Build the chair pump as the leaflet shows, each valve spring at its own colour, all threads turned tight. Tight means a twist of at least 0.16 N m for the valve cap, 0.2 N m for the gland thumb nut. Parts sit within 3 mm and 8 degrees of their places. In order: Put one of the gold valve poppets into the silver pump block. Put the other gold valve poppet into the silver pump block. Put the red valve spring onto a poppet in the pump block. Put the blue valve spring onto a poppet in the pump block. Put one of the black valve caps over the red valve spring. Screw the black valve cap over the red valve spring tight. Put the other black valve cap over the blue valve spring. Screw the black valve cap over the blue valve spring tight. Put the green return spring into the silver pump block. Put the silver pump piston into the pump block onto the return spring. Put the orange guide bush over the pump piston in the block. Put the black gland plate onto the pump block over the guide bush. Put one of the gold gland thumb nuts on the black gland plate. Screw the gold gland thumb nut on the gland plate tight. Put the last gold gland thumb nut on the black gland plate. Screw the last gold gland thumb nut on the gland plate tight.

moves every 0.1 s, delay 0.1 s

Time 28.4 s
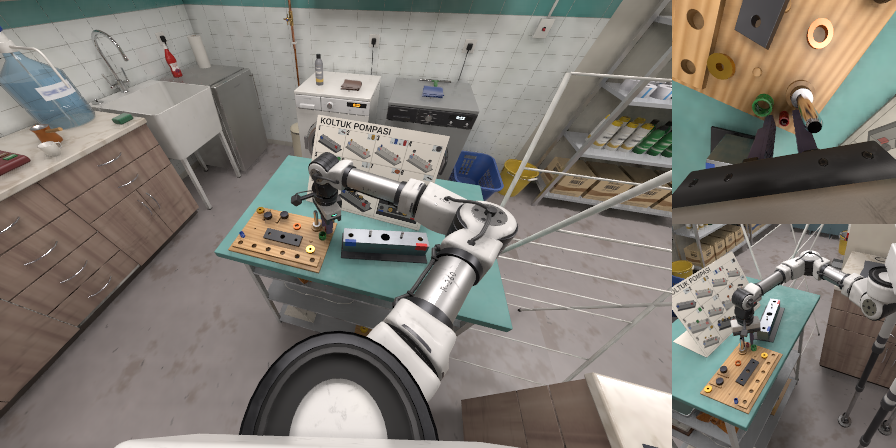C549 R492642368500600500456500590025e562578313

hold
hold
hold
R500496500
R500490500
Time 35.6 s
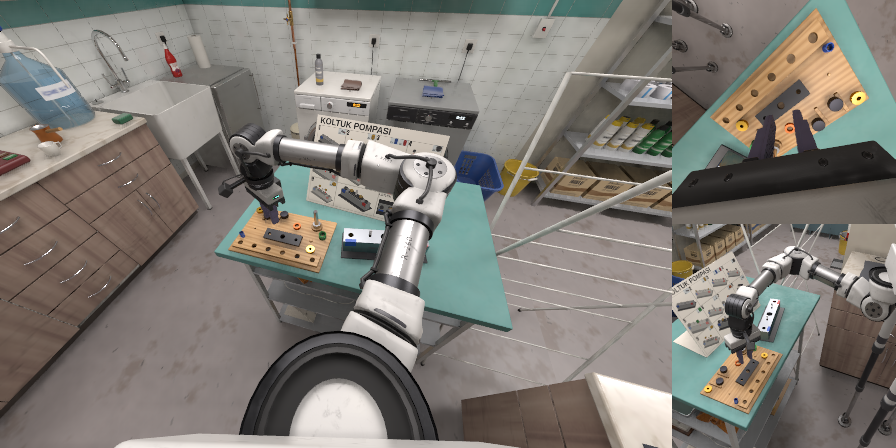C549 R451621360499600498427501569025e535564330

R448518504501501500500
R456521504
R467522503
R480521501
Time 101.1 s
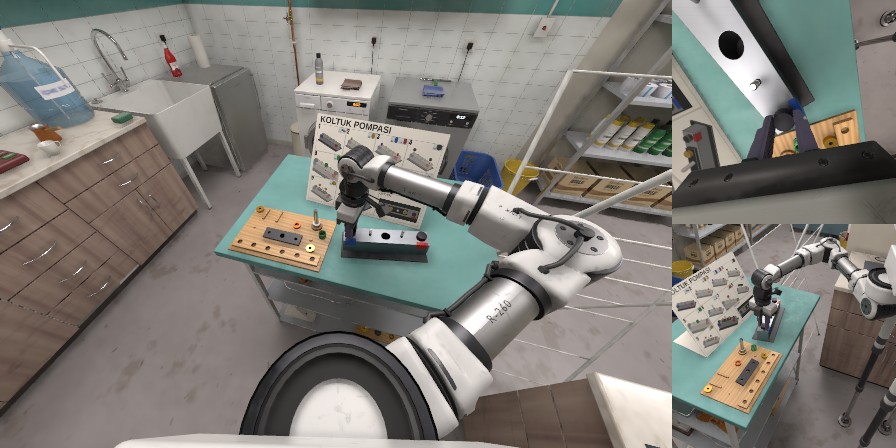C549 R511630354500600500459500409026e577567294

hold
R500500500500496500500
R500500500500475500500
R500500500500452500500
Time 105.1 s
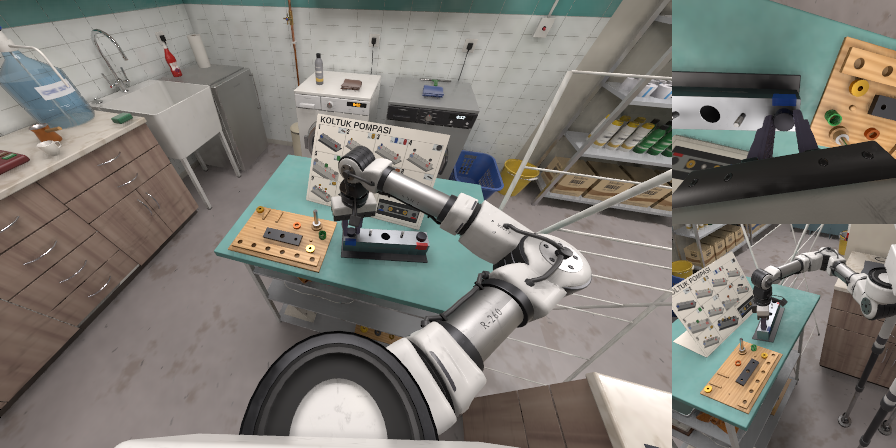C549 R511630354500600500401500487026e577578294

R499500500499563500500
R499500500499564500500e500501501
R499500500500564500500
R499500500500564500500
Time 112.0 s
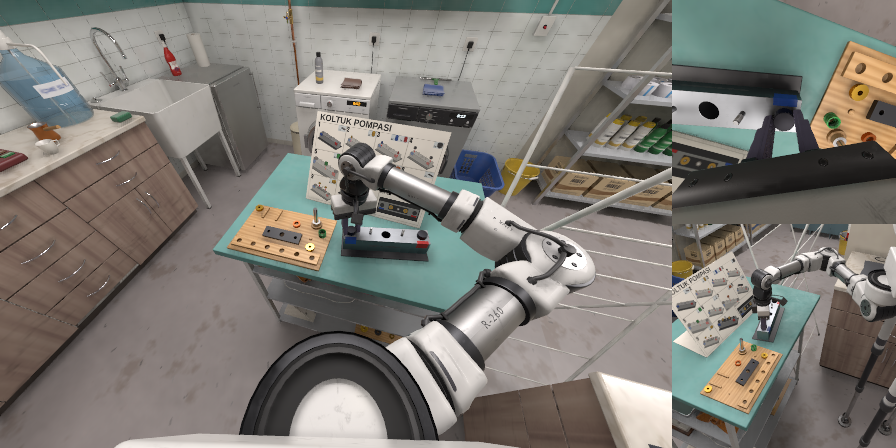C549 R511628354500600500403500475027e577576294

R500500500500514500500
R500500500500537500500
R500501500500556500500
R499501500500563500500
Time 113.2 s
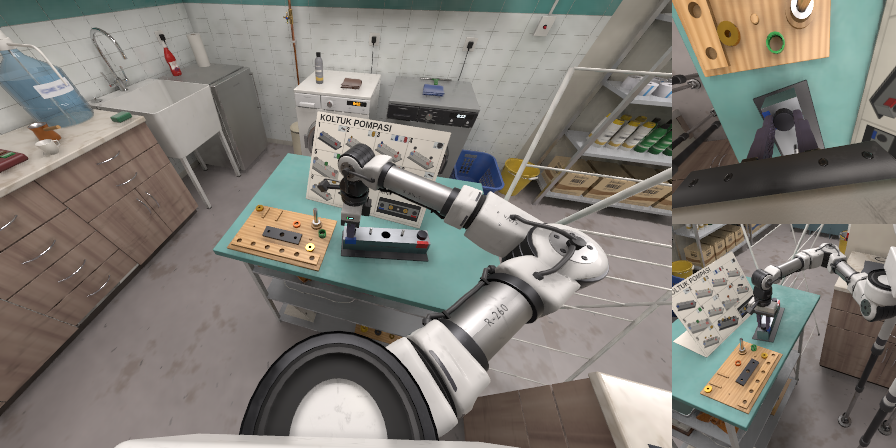C549 R511629354500600500529500596026e577571294

R499500500500564501500
R499500500500564500500
R499500500499564500500e499496501
R499500501500565501500
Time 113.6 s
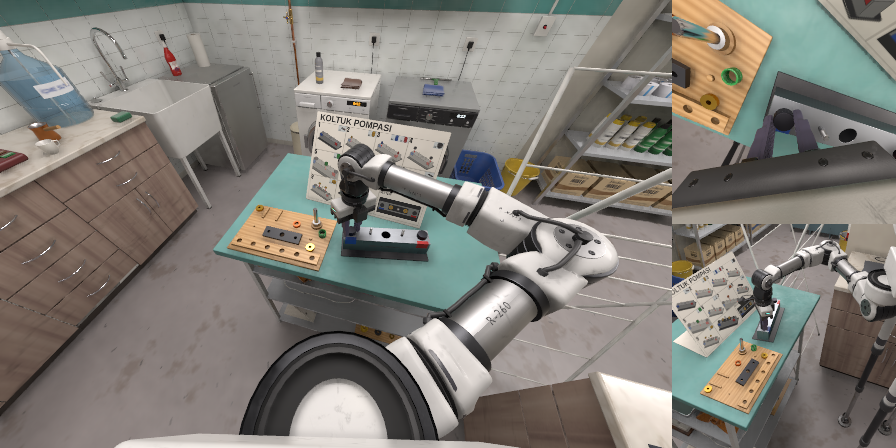C549 R511629354500600500593500537026e577568294

R499500501500565501500
R499500501500564501500
R499500501500564501500
R499500501500564501500
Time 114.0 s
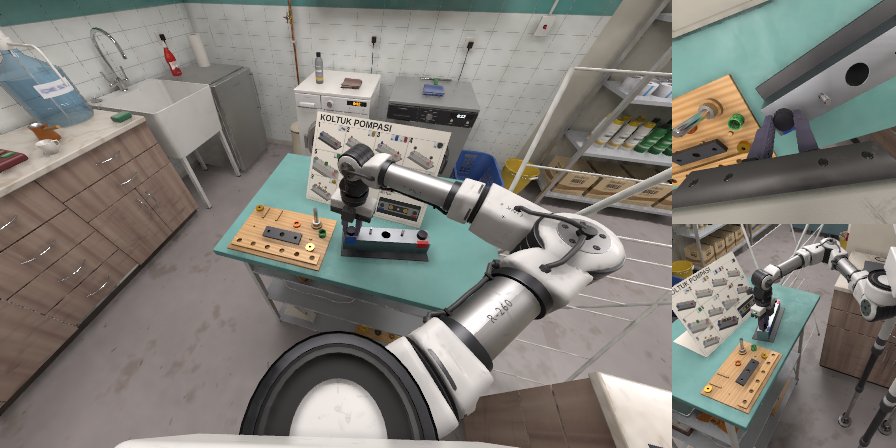C549 R511629354500600500587500450026e577566294

R500500501500564501500
R500500500500564500500
R500500500500564500500e499493499
R500500500500564500500
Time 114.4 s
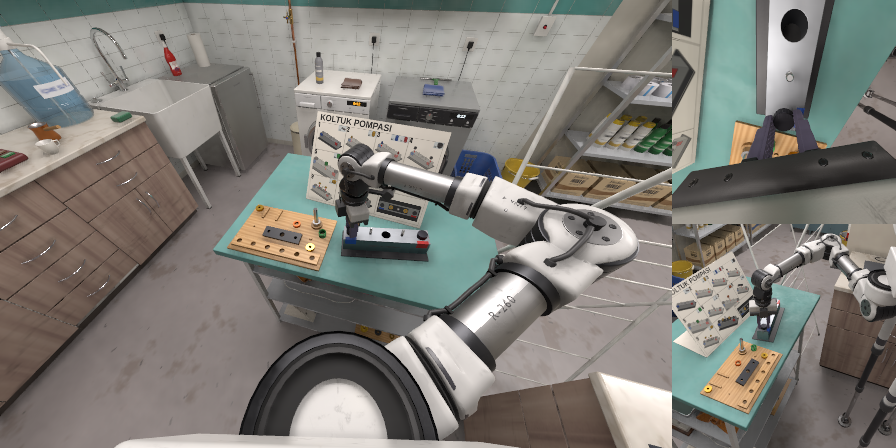C549 R511629354500600500515500401026e576561293

R500500500500551500500
R500500500500527500500
hold
hold
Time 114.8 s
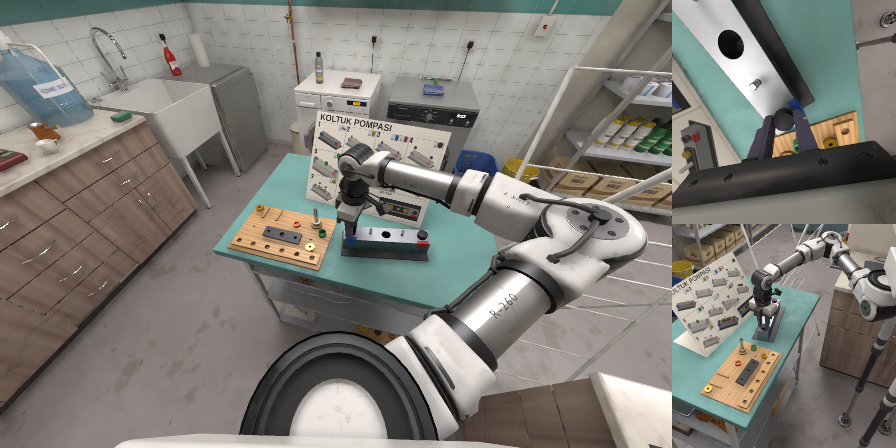C549 R511629354500600500459500409026e575558293

R500500500500500500500
R500500500500500500510
R500500500500500500508
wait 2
R500500500500496500500
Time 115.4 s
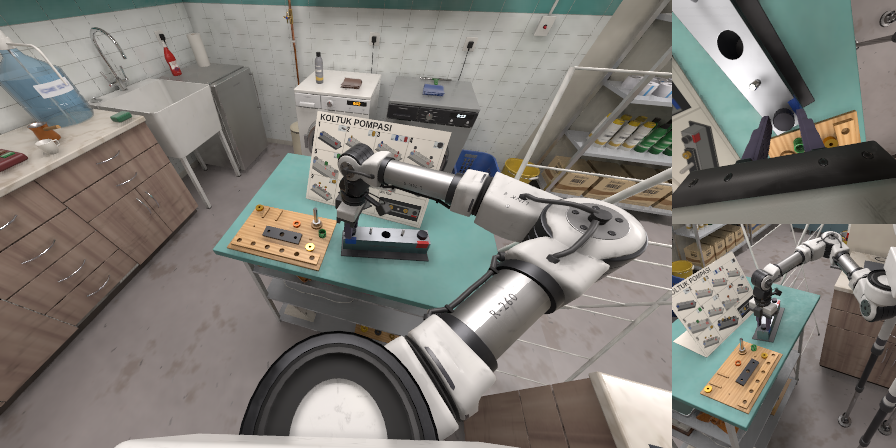C549 R511629354500600500459500409036e575558293

R500500500500477500500
R500500500500456500500
R500500500500445500500
R500500500500442500500
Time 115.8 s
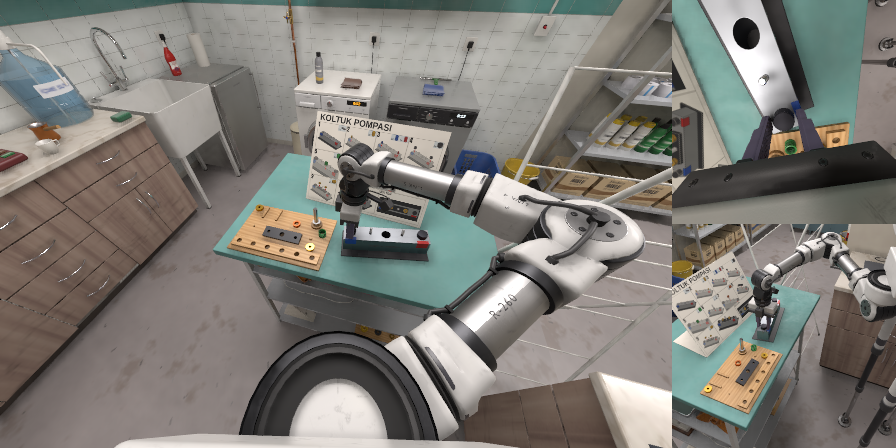C549 R511628354500600500488500401034e576560293

R500500500500441500500e502512501
R500500500500441500500
R500500500500442500500
R500500500501442500500
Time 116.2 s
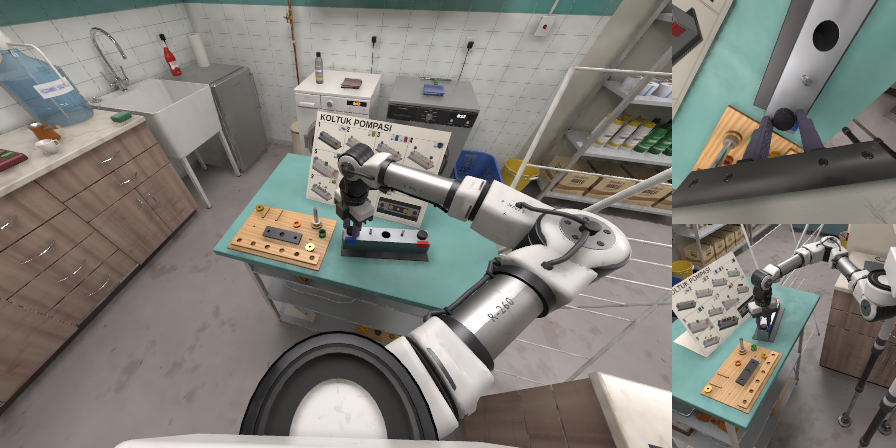C549 R511629354500600499564500423034e576564294

R500500500501441500500
R500500500500441500500
R500500500500442500500e501511501
R500500500500442500500
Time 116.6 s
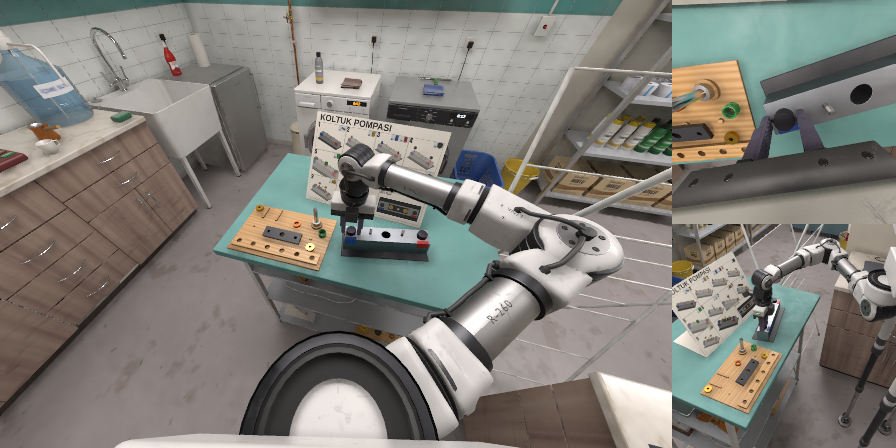C549 R511629354500600500600500495034e577567294

R500501500500441500500
R500501500500441500500
R500500500500441500500
R500500500500442500500
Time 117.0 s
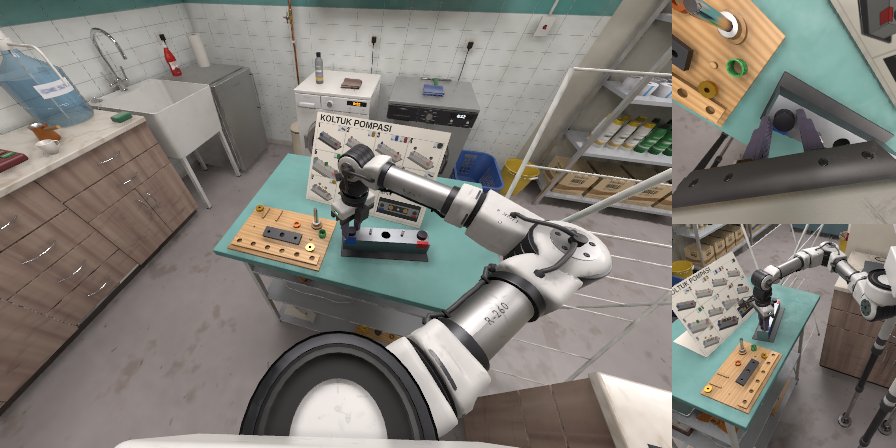C549 R511629354500600500572500570034e577570294

R500500500500442500500
R500500500500442500500e501509500
R500500500500441500500
R500500500500445501500
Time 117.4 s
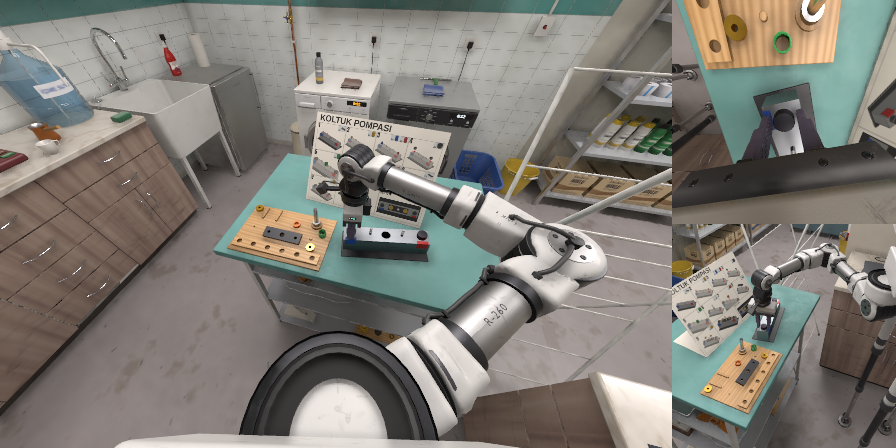C549 R511629354500600500499500600034e577572294

R500500500500464500500
R500500500500485500500
hold
hold
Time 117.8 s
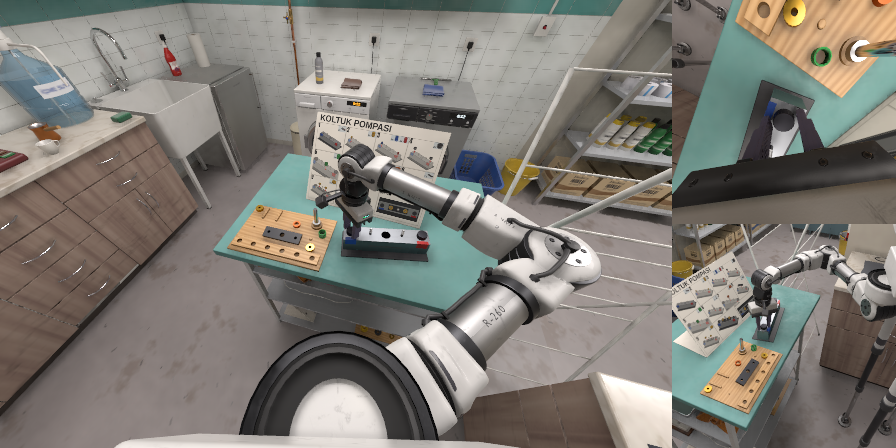C549 R511629354500600500448500586034e577574294

R500500500500501500466
hold
hold
hold
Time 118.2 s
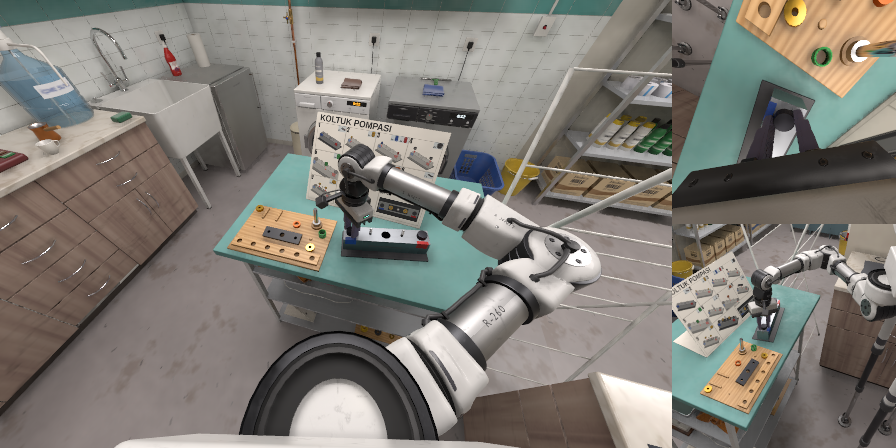C549 R511629354500600500449500586027e577574294

R500500500500504500500
R500500500500524500500
R500500500500546500500
R500500500500559500500
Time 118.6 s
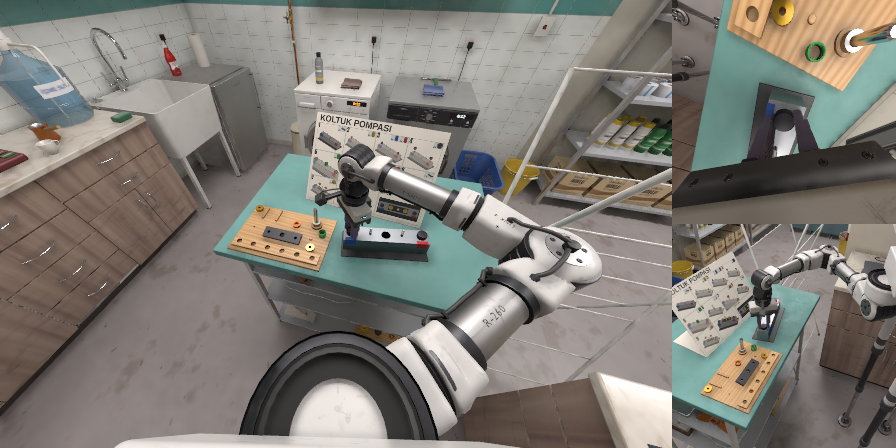C549 R511629354500600500468500595026e577573294

R500500500500562500500
R500500500500562500500
R500500500500562500500
R500500500500562500500e500496499
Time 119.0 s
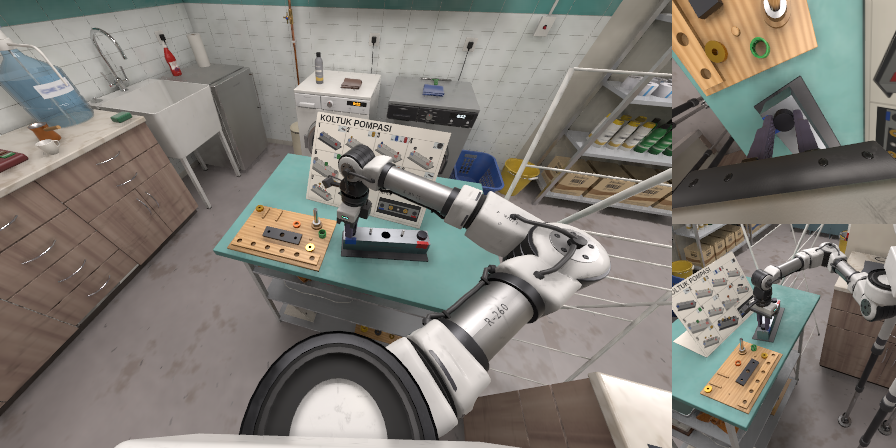C549 R511629354500600500551500586026e577571294

R500500500500563500500
R500500500499563500500
R500500500499562500500
R499500500500562500500
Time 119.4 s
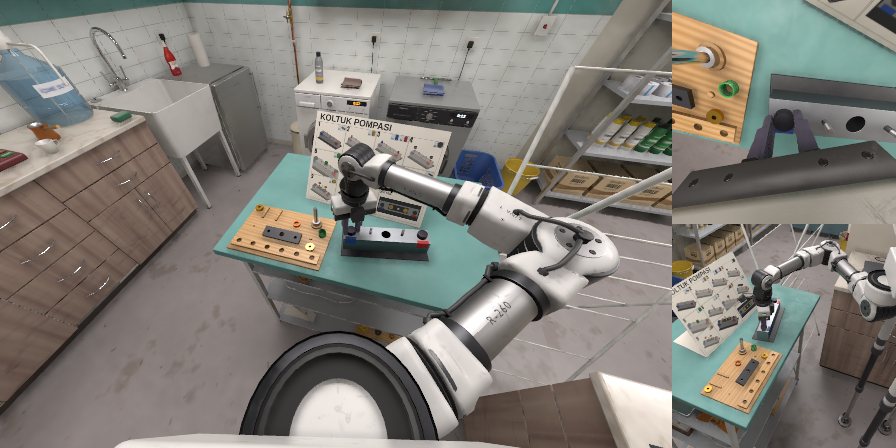C549 R511628354500600500599500516026e577568294

R499500500500562500500e500494499
R499500500500562500500
R499500500500562500500
R499500500500562501500
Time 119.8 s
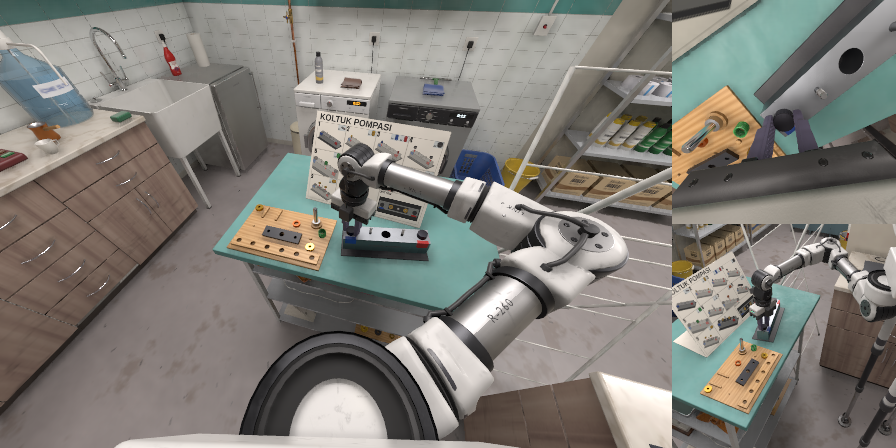C549 R511628354500600500576500435026e576565294

R499500500500561501500e499494500
R499500500500554500500
R500500500500546500500
R500500500500542501500
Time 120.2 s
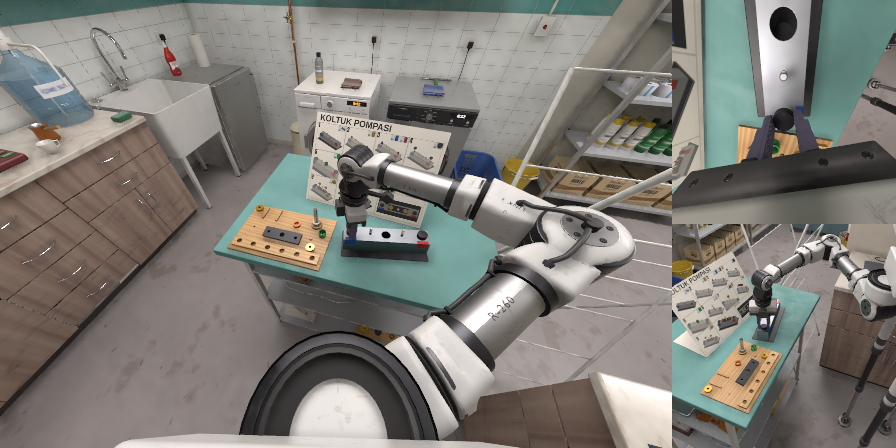C549 R511629354500600500509500400027e576562293

R500500500500539501500
R500500500500525500500
R501500500499511500500
hold
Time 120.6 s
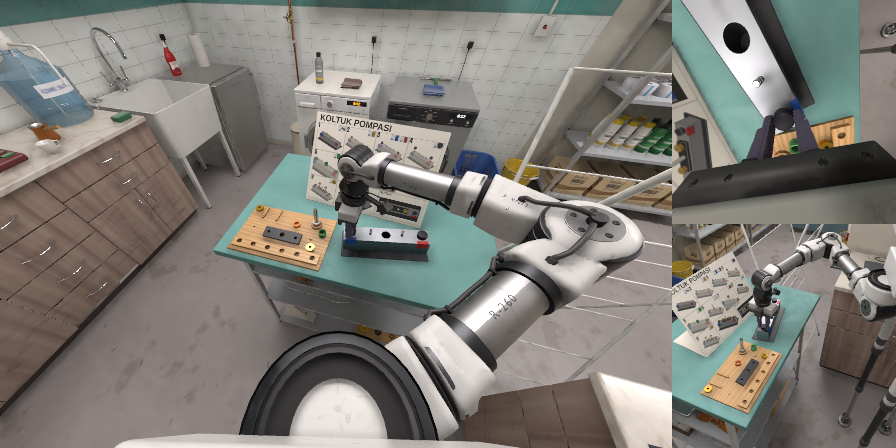C549 R511629354500600500467500406027e576560293

R500500500500501500500
hold
hold
R501500500500501500510
R501500500500501500508
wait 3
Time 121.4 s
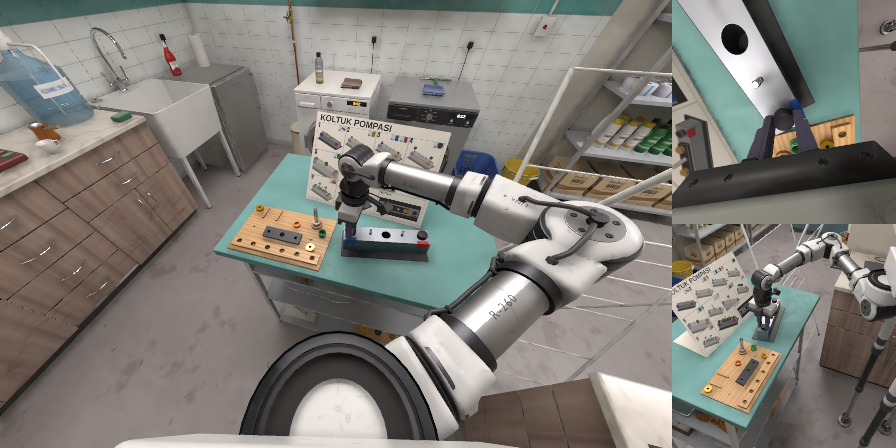C549 R511629354500600500466500406030e576560293

hold
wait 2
R499493500500500500505
R499486500500498500500
R495481502500486500500
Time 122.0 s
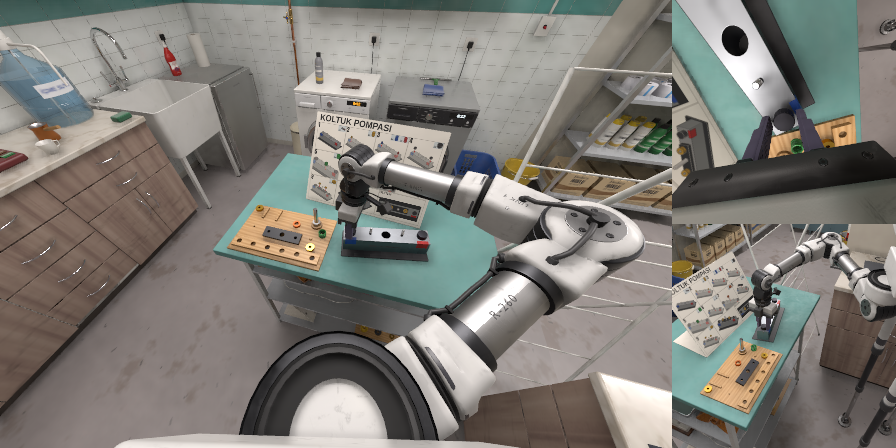C549 R511628354500600500465500406034e576559293

R490481503500472500500
R485486505500462500500
R483492506500457500500e492508515
R483497506500455500500e492511516
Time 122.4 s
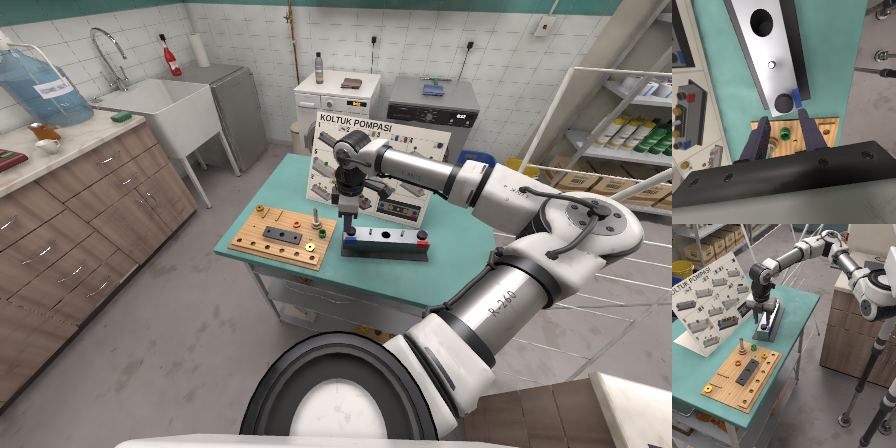C549 R507621355500600500498500400039e574557295

R483499506500455500500e491510516
R483500506501455500500e491508515
R483502506501455500500e491511515
R483503506500455500500
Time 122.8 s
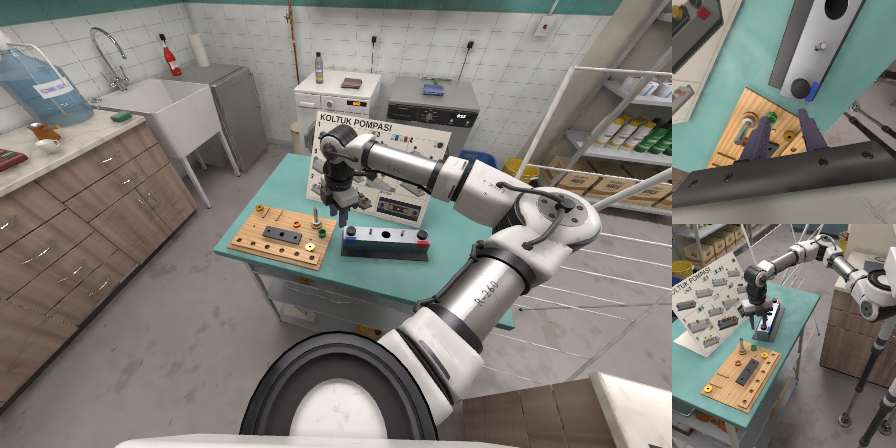C549 R500620358500600500557500418039e570561302

R483505506500455500500
R483506506500454500500
R484509506501456500500
R487516505501464500500
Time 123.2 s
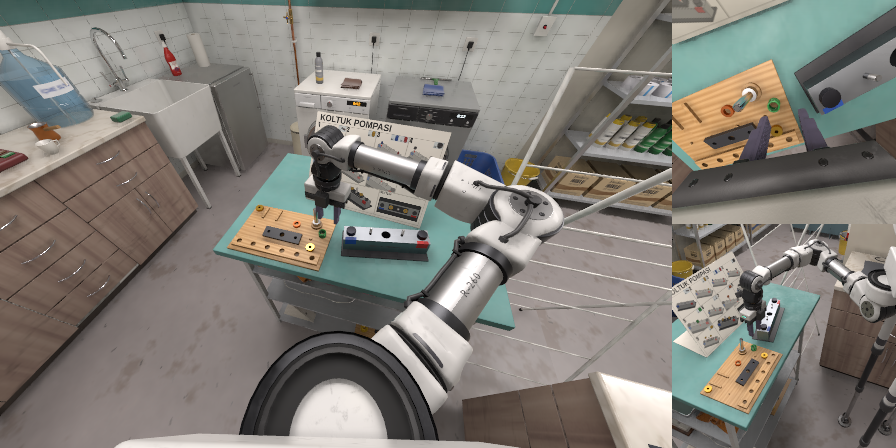C549 R494622360500600499595500468039e566565308

R490524503500474500500
R494524501500486500500
R498519500
R500510500
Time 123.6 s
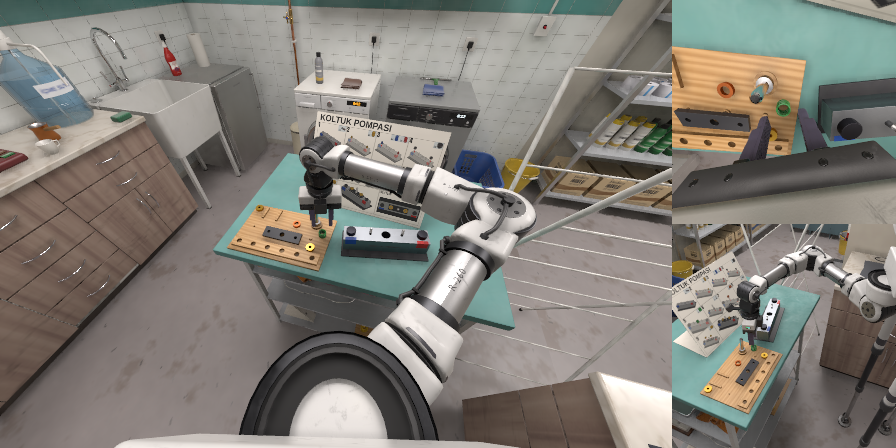C549 R489630361500600500600500507039e563570311

R501504500500500500500
hold
hold
hold
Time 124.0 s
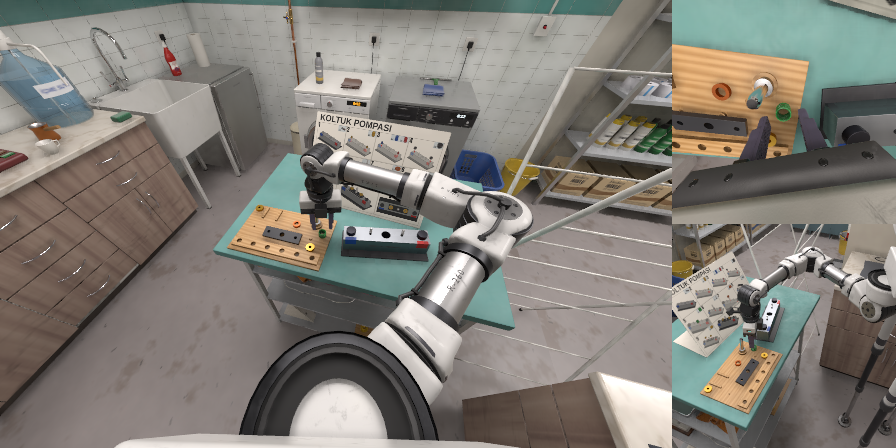C549 R489633361500600500600500508039e563571311

R499506498500500500497
R499512497
R499514498
R500512499
R500509500
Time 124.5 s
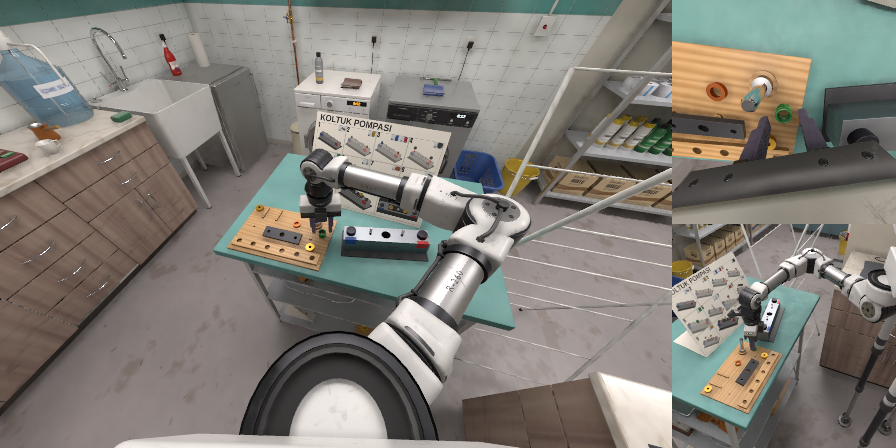C549 R489636361500600500600500508039e563573311

R500507500
hold
hold
hold
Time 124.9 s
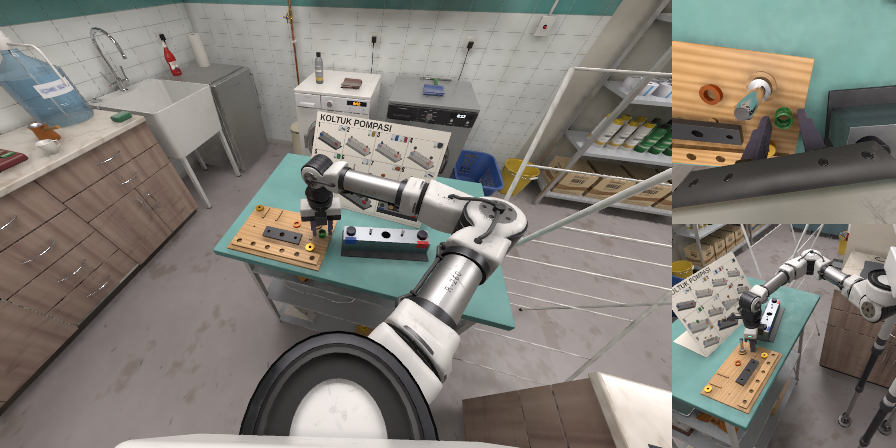C549 R489639361500600500600500508036e563574312

R500500500500500500464
hold
hold
hold
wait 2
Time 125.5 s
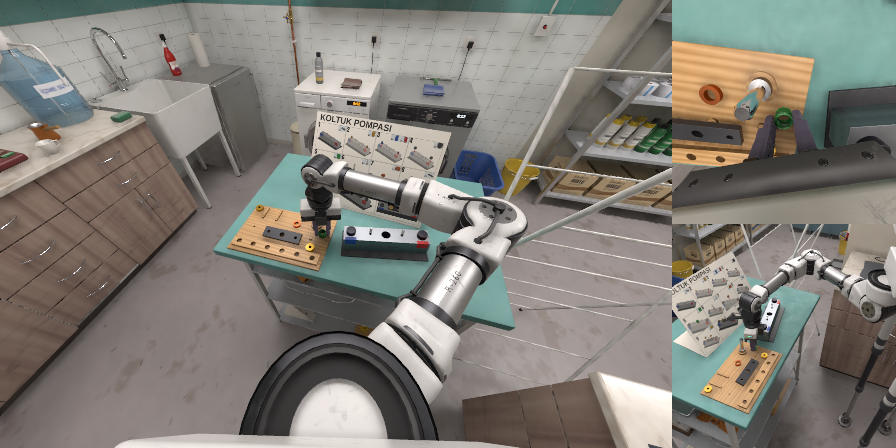C549 R489639361500600500600500508024e563574312

R500499500
R500493500
R501486500
R502477500
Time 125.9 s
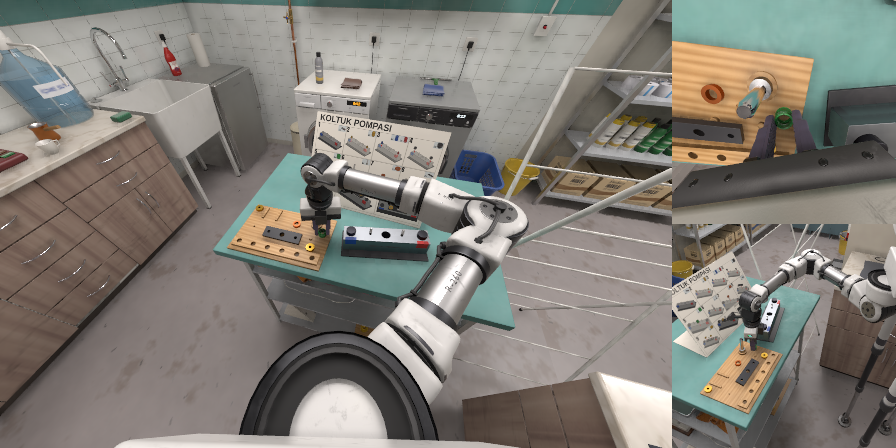C549 R489638361500600500600500508023e563574312

R504470499
R510461498
R518457497
R528458496
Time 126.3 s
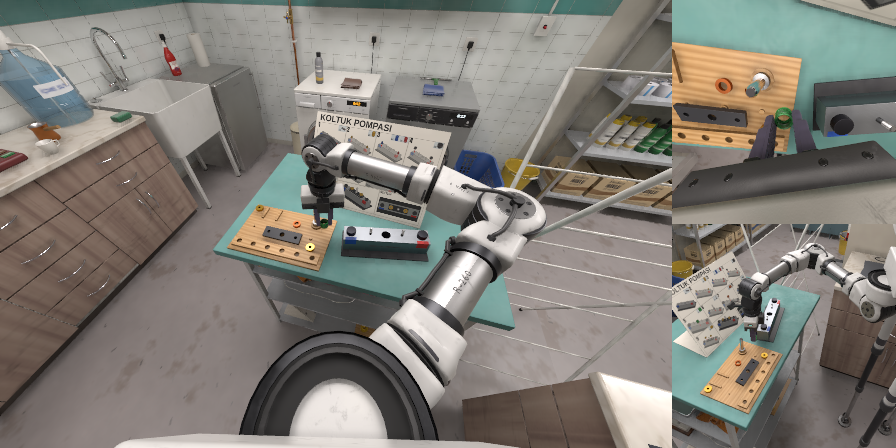C549 R492624360500600500600500508023e565568310

R537464494
R545473492
R549482491
R552493491e524505464
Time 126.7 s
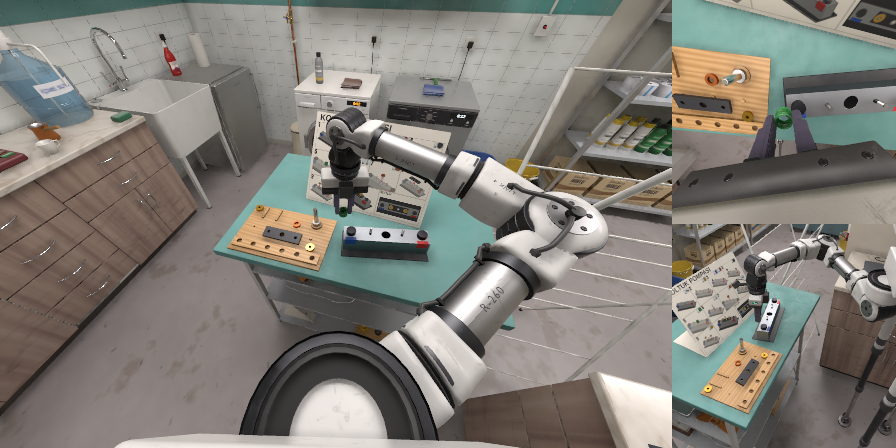C549 R507611357500600500600500508023e572561299

R552502491
R550513491
R544521492
R533526494
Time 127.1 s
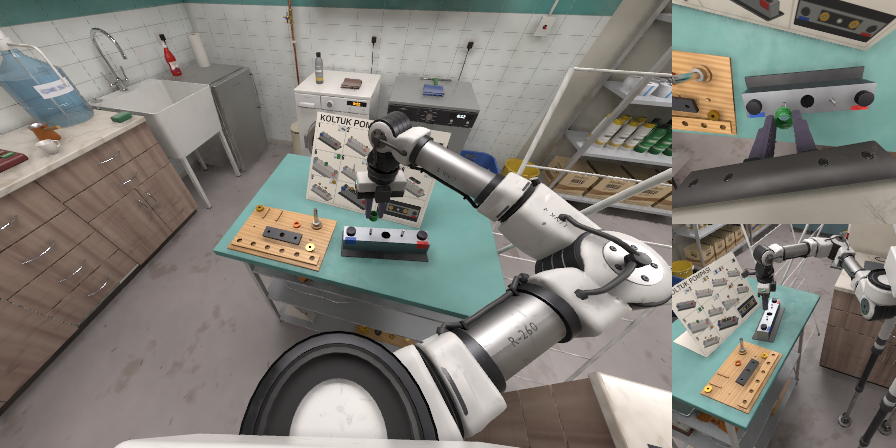C549 R528613354500600500600500508023e581564285

R522527496
R511524498
R504518499
R501510500
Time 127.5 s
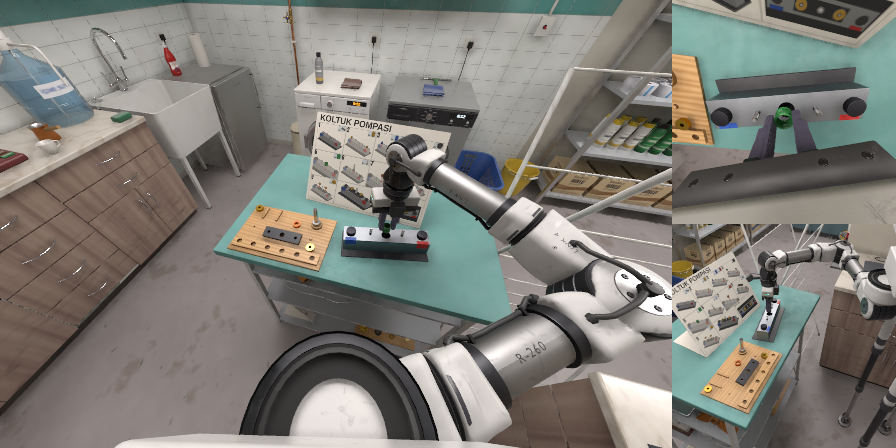C549 R536623352500600499600500508023e585570278

hold
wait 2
R501502498
R502504497
R502505498
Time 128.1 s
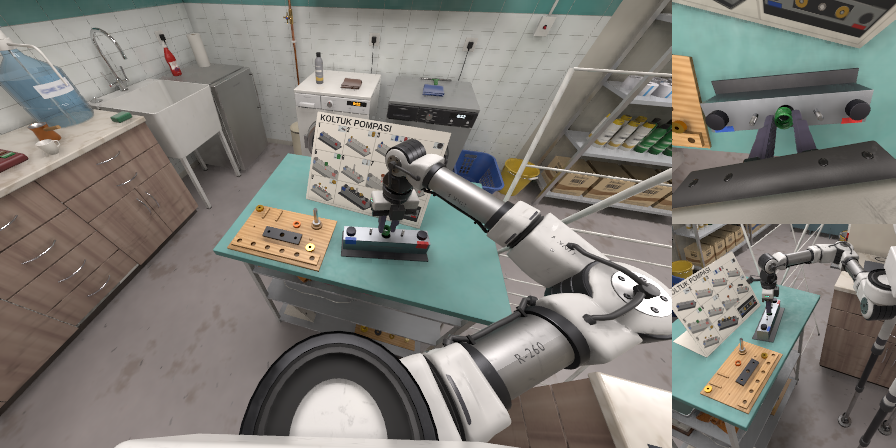C549 R536625352500600500600500508023e585571278

R500504500
R500504500
R500504500
R500503500
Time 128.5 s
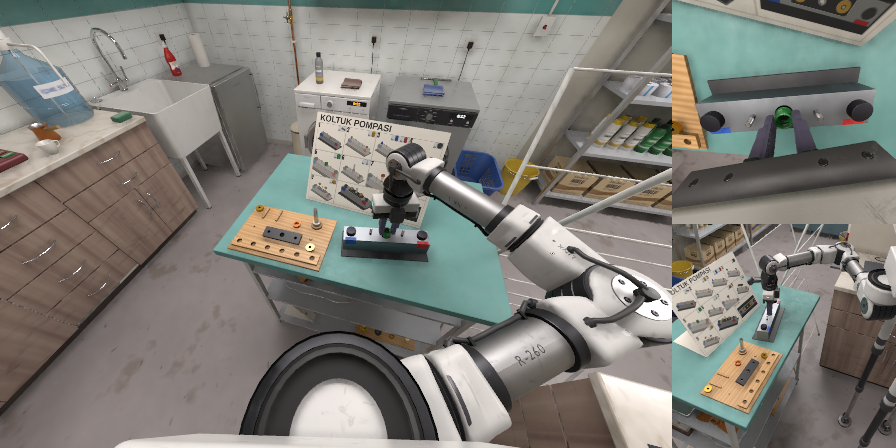C549 R536627352500600500600500508023e585572277

hold
hold
hold
R500502500
R500505500
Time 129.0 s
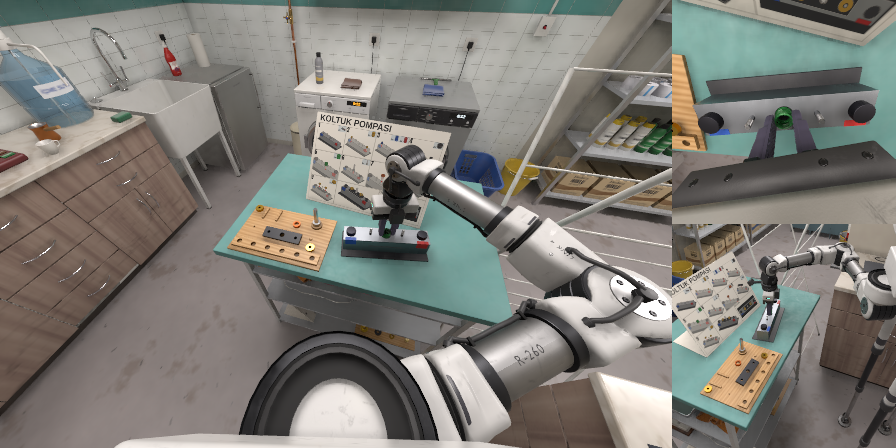C549 R536628352500600500600500508023e585572277

R500505500
R500504500
hold
hold
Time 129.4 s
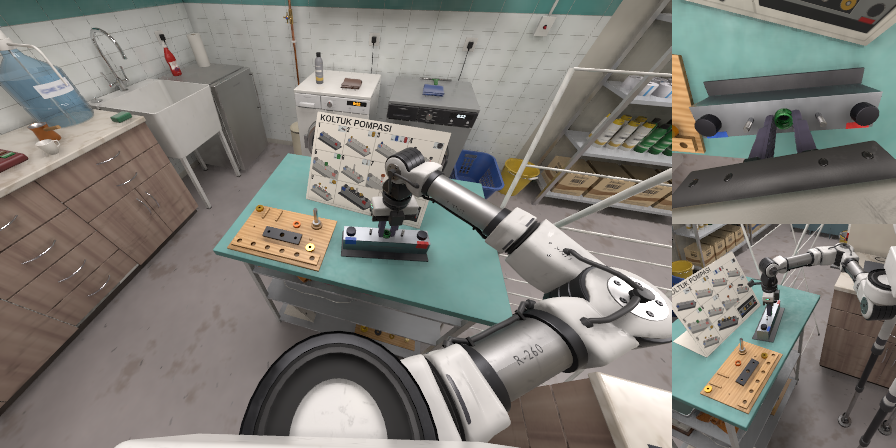C549 R536630352500600500600500508023e585573277

hold
R500500500500500500512
hold
hold
hold
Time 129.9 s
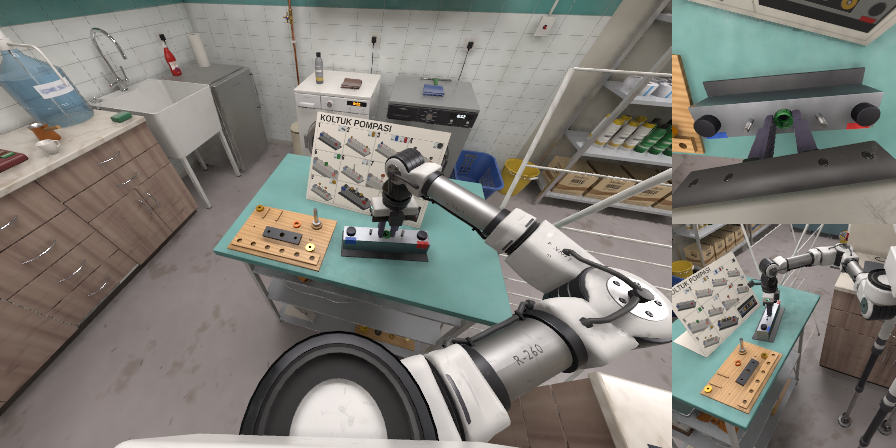C549 R536630352500600500600500508032e585573277

R500496500
R500489500
R497479501
R492471503
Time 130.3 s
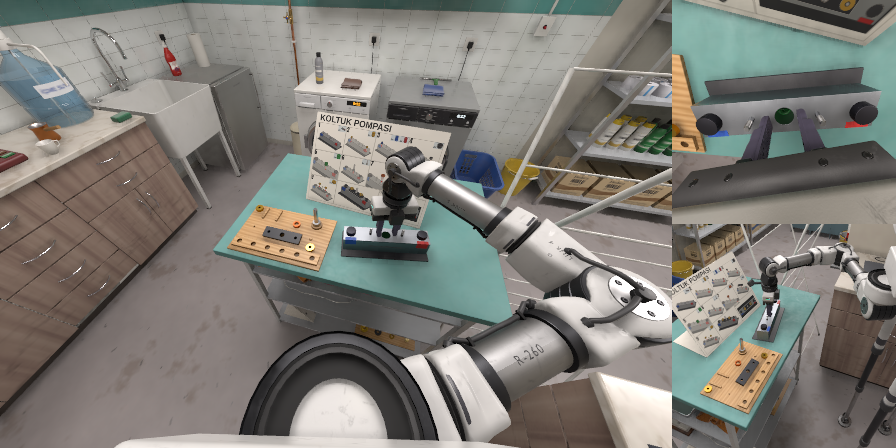C549 R536628352500600500600500508035e585572277

R481468507
R469469512
R457474517
R449481520
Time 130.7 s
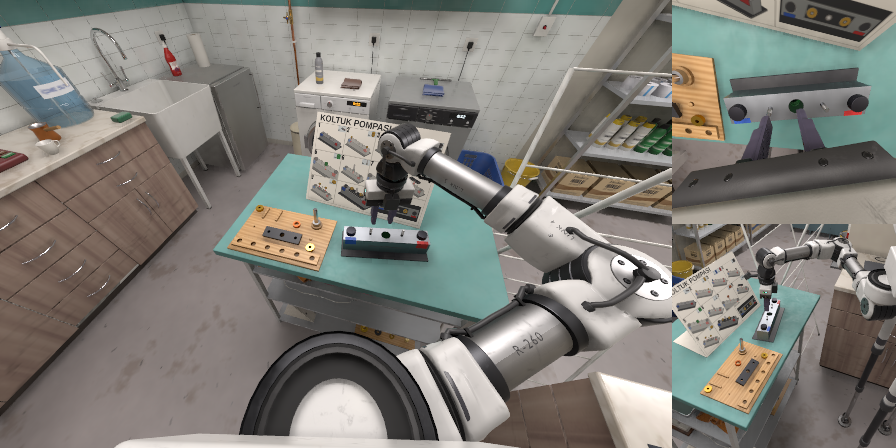C549 R529616354500600500600500508035e582566283

R446489520
R445495520
R445501520
R446506521
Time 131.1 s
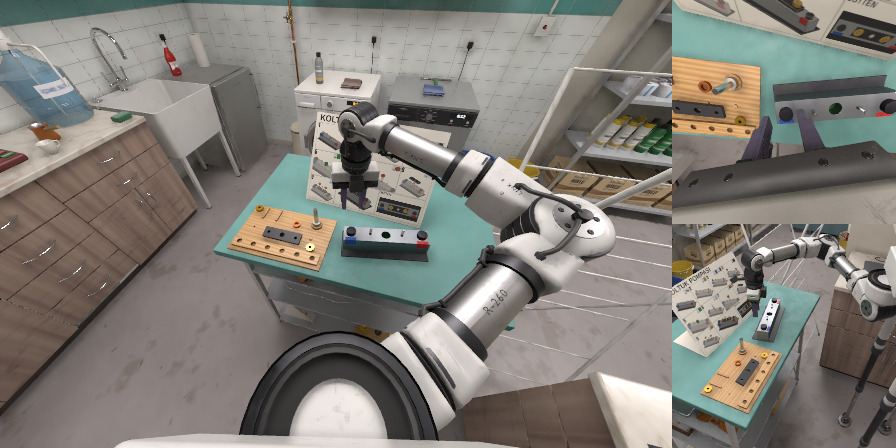C549 R508610362500600499600500508035e571561300

R451510519
R459514515e473509528
R471516511
R483516507
